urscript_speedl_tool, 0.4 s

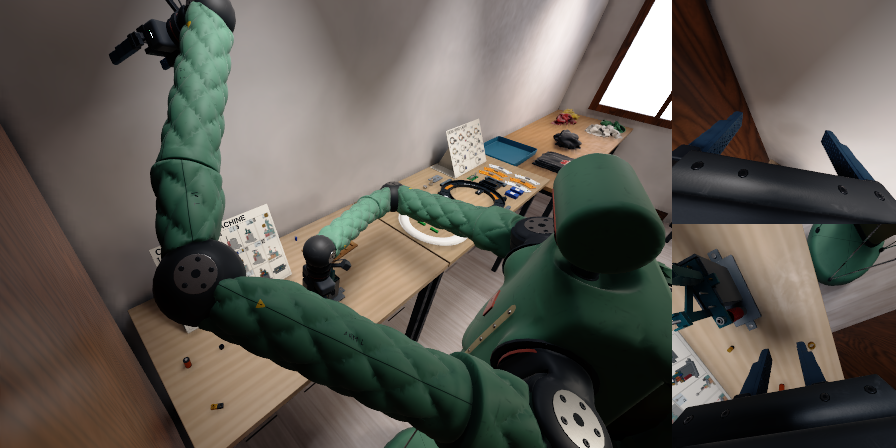R -8 788 644, 1 100 0, 55 0 -83, 36. L -408 161 764, -85 47 24, 38 24 89, 110. Base. Camera 950, 4 60 80, 100 -6 0

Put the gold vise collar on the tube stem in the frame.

speedl(in_tool([-0.093, 0.072, 0.083, 0.01, 0.00, -1.27]), a=5) # right
rq_move(172) # right
speedl(in_tool([0.000, -0.001, 0.000, 0.00, 0.00, 0.00]), a=5) # left
rq_move(0) # left
set_base([0.000, 0.000, 0.000])
